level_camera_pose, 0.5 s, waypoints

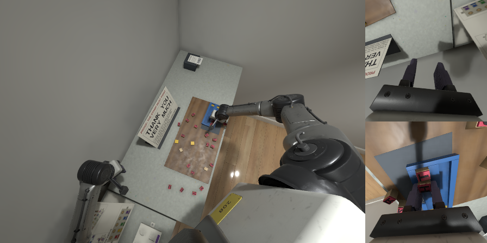R 229 917 368, -13 99 9, -90 -15 41, 23. L -299 668 7, 0 100 0, -77 0 -64, 40. Base. Head -40 69. Camera 966, 0 93 36, 100 0 0
R557729342487599509410485541023 L425667252500600500423500436040 B500500500 E500500

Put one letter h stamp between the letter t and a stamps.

R556731342501600502409500541000
